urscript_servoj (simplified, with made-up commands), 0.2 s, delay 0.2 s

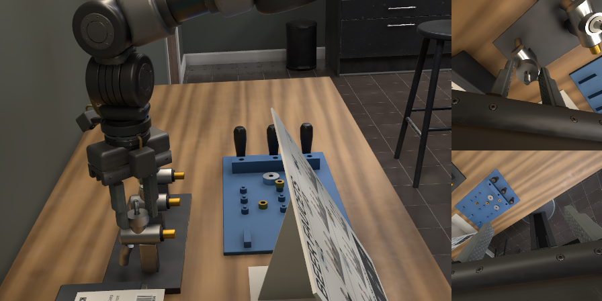R joints 150 -9 -132 96 -29 54 -157, 456 20 511, 0 0 -100, 0 -100 0, 110. L joints 66 59 -81 55 -74 -4 55, 496 611 111, 0 0 -100, -50 -87 0, 39. Torso joints 904. Camera 67 1291 552, 35 -85 -40, -93 -36 -5
right: servoj([2.6153, -0.1550, -2.2957, 1.6689, -0.5094, 0.9405, -2.7481])
right: rq_move(0)
left: servoj([1.1540, 1.0233, -1.4079, 0.9597, -1.2871, -0.0660, 0.9572])
left: rq_move(165)
set_torso([0.904])

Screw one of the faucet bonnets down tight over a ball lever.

left: servoj([1.0767, 1.0073, -1.2201, 0.9181, -1.3543, -0.1602, 1.8030])
